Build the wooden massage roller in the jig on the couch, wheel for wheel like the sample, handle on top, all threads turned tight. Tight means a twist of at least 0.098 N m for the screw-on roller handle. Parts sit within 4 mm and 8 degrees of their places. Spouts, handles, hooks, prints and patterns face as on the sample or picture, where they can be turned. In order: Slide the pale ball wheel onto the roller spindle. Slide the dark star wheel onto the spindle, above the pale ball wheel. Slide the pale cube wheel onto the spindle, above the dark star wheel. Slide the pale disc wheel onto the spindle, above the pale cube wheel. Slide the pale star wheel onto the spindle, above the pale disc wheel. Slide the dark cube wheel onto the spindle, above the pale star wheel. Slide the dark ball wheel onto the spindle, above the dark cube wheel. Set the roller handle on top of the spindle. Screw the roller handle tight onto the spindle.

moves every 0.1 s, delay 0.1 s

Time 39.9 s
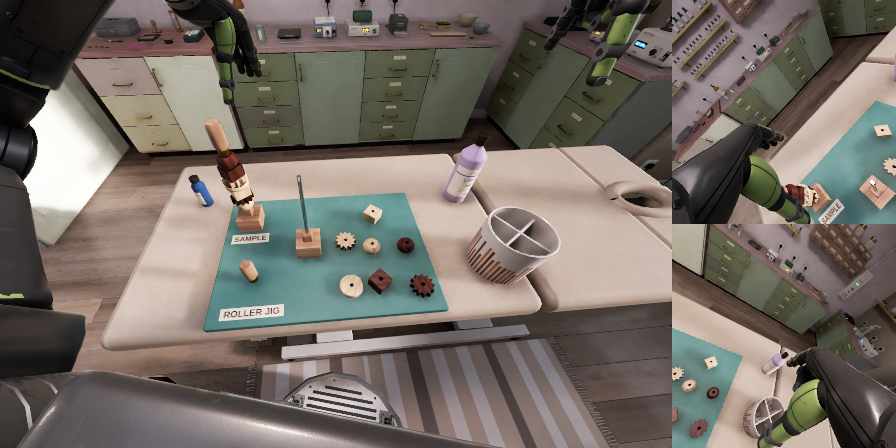C551 R569526332499600500516500599072t515488623i515605624m506543574r490540566l479539560e613517261 L458545364499600500484500401096t515512623i521394624m504394625r487393622l472396602e400540305

hold
B500500501
B500500508
B499501521
B499501536
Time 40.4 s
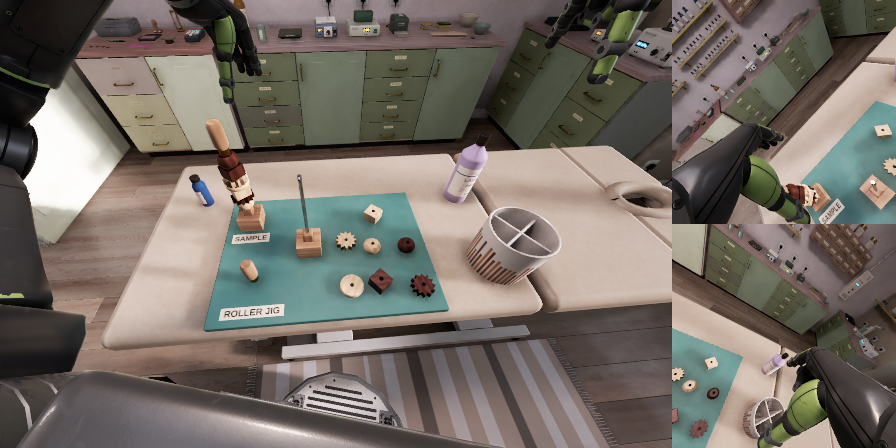C551 R569526332499600500516500599072t515488623i515605624m506543574r490540566l479539560e612516262 L458545364499600500484500401096t515512623i521394624m504394625r487393622l472396602e399540304

B499502550
B498502560
B497503568
B498503572
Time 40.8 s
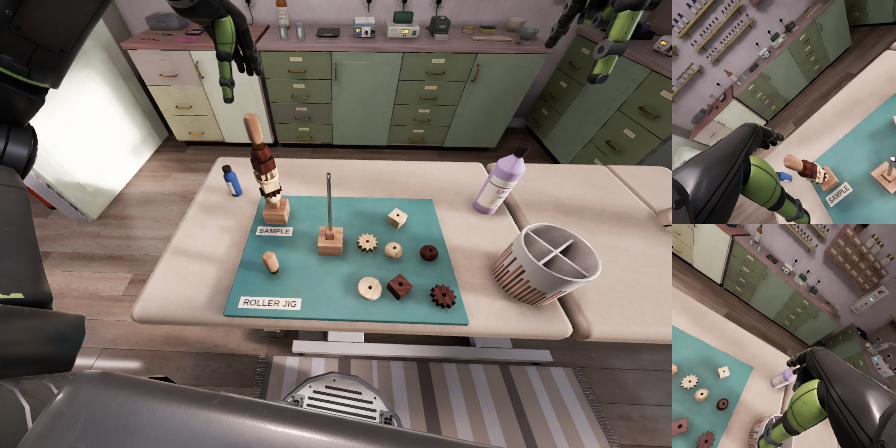C551 R569526332499600500516500599072t515488623i515605624m506543574r490540566l479539560e611516264 L458545364499600500484500401096t515512623i521394624m504394625r487393622l472396602e397540302

B498503573
B498502570
B498502564
B498502554
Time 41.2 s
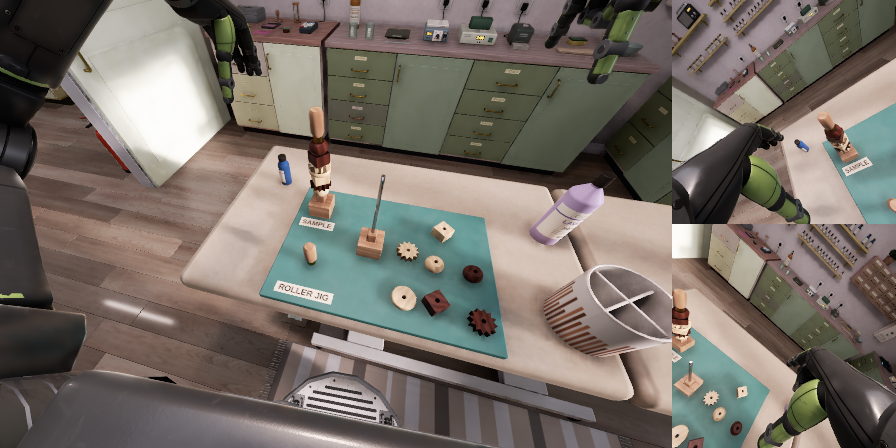C551 R569526332500600500516500599072t515488623i515605624m506543574r490540566l479539560e612516264 L458545364500600500484500401096t515512623i521394624m504394625r487393622l472396602e398540302

B498502542
B499501528
B500500513
hold
